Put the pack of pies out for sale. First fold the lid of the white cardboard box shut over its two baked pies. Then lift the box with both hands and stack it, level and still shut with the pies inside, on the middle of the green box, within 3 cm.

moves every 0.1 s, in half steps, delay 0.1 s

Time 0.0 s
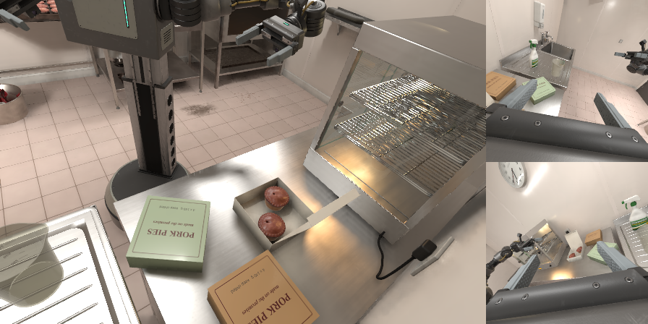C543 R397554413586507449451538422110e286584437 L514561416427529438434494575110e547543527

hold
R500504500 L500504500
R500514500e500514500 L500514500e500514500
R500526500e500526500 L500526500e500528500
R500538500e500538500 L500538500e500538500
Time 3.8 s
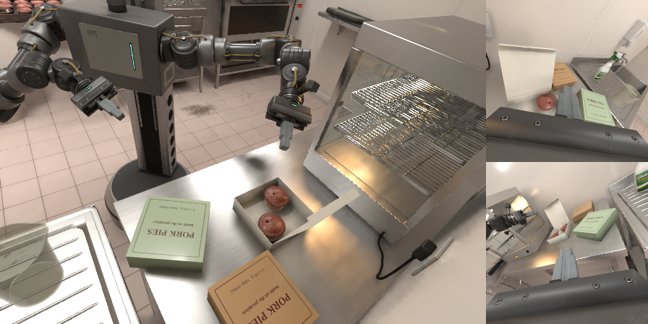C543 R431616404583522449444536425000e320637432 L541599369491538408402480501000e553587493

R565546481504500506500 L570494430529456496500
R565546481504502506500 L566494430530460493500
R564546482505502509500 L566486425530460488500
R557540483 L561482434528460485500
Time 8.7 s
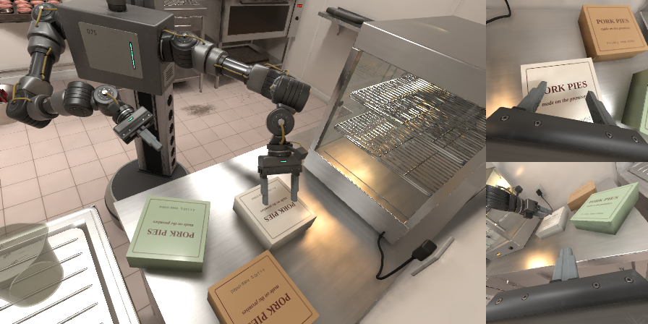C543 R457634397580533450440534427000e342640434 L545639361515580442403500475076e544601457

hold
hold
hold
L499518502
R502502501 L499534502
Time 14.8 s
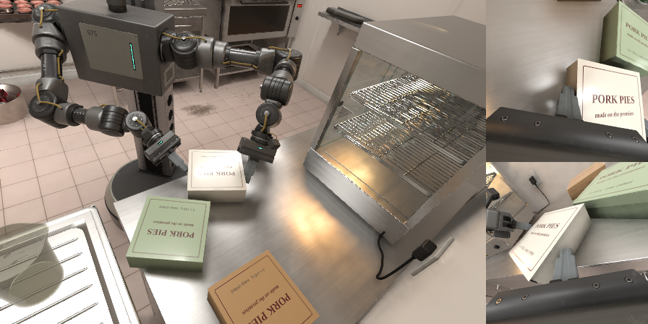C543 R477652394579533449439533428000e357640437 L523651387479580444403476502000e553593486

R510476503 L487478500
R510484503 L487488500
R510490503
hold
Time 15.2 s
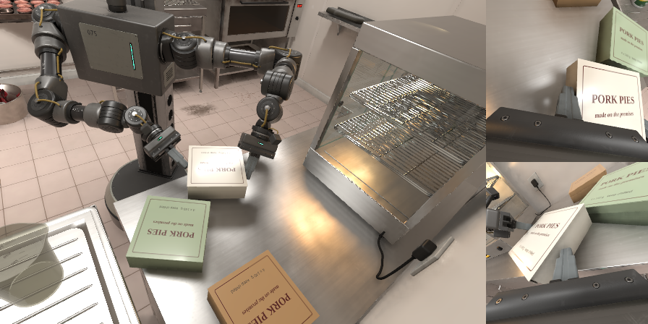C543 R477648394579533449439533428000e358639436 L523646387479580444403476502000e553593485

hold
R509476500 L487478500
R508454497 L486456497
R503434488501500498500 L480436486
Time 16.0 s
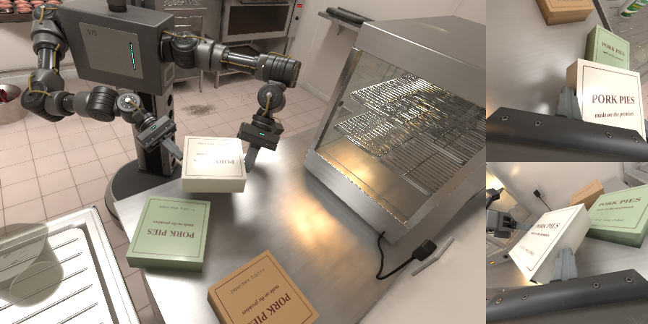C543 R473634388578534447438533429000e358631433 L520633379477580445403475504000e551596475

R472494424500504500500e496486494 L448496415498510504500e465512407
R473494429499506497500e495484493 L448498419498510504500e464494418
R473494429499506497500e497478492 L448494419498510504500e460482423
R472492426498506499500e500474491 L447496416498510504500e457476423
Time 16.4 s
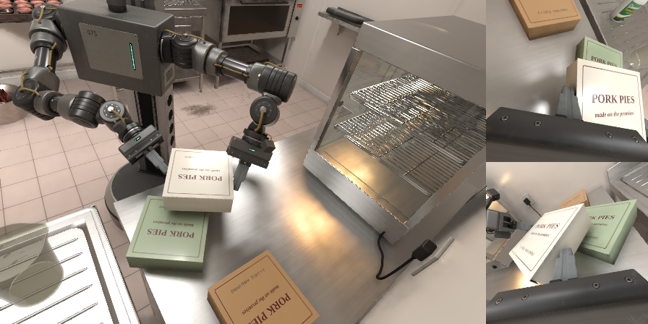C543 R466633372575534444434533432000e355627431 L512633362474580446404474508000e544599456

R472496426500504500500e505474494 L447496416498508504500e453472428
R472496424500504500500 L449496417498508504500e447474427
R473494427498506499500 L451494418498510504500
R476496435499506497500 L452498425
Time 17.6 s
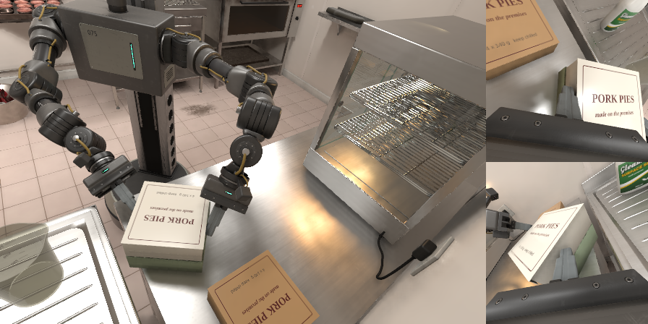C543 R454640345571535439429532437000e356620429 L499639333470580448405474515000e524594429

hold
R510494503 L488500501
R505494503 L493500501
R498494504 L499500502
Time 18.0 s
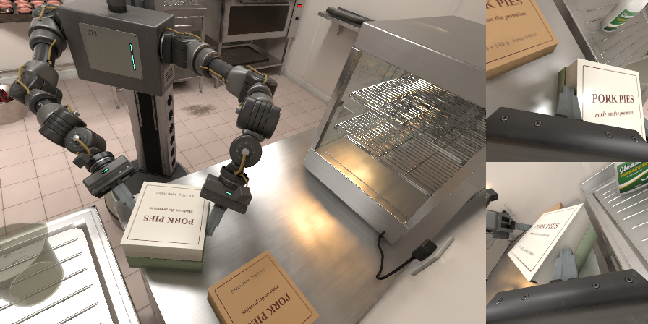C543 R453640345571535438429532437000e356621429 L499639332470580448405474515000e524594429

R492496503 L505500503
R486496502 L513498504
R476492508 L517486511
R468484520500500500510 L521470521499500502510
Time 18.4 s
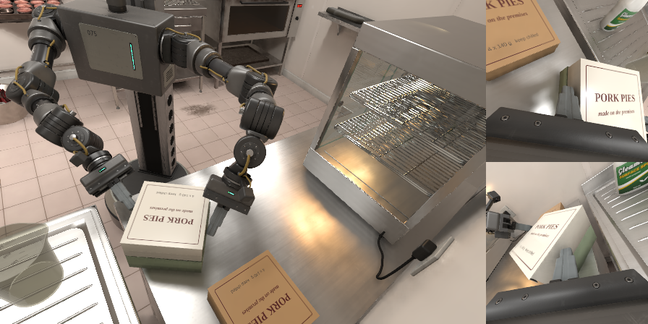C543 R451639346571534439430532437000e354621429 L501639333468579448405473517000e524594429

R456472534500500500508 L524452538496500498500
R446462547500500500540 L530440552493498492540
R443456557 L530440561486494484536
R446452560500498500540 L527446564482492478540e558492577
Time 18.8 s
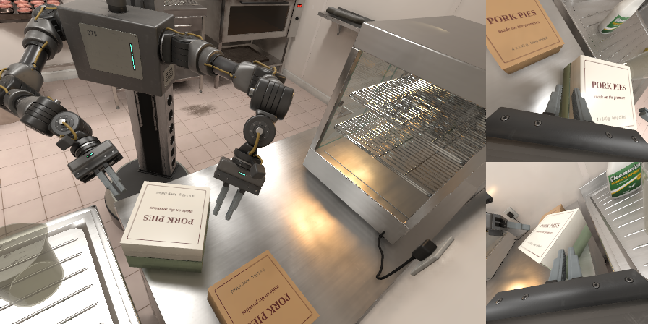C543 R442633354571534438429532437006e341625427 L506629341472578444404477516028e530591436

R453454559500498500540 L523454562481494475533
R458458553500500500540 L520458554482494478531
R467468540500500500540 L516468541486494482500
R478478527 L511480528493496488500
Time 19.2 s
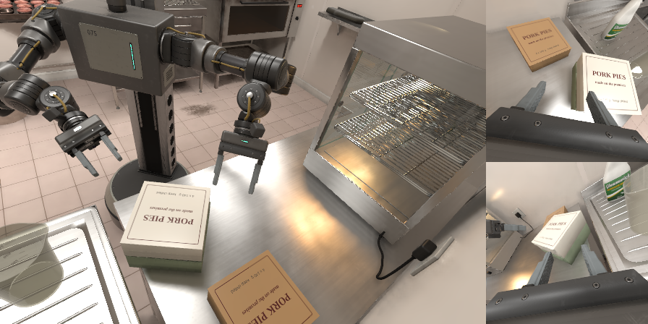C543 R432624366571534438430532437062e328625427 L511619354488573433401496513080e541590450

R489488513 L505490513
hold
L500500500500500500500
hold
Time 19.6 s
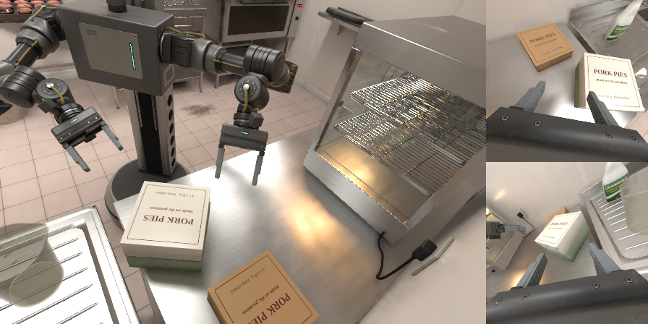C543 R430622368571534438430532436081e324625427 L512618356492572431401500512080e543590454

hold
hold
R499500502
hold
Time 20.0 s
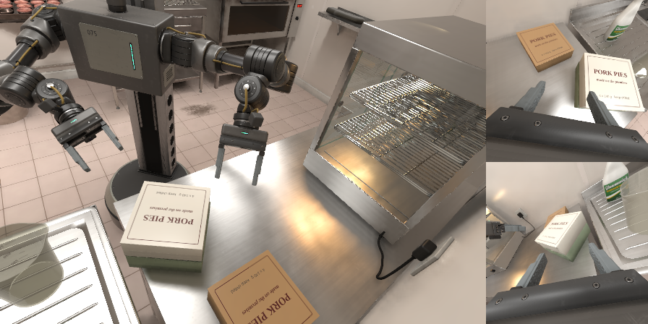C543 R430622368571534439430532436081e325625427 L512618356492572431401500512080e543590454

hold
hold
hold
hold
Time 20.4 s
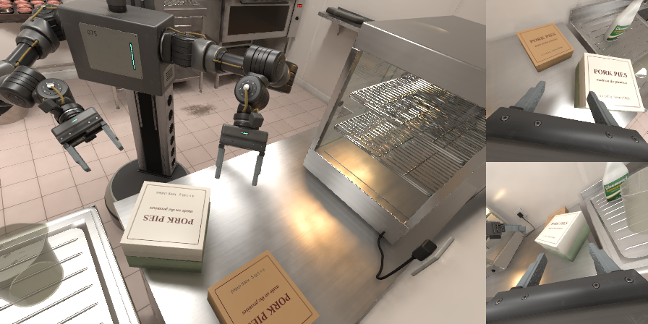C543 R430622368571534439430532436081e324625427 L512618356492572431401500512080e543590454

done
